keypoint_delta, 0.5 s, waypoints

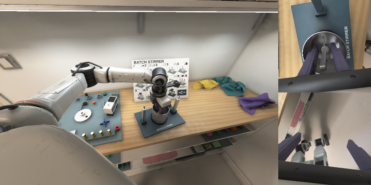R 393 228 6, 0 100 0, 53 0 -85, 128. L 123 448 346, 16 98 7, 35 0 -94, 34. Base. Head 33 40. Camera 1357, 0 64 77, 100 0 0

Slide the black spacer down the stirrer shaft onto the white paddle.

R500500500 L492444498 B500500500
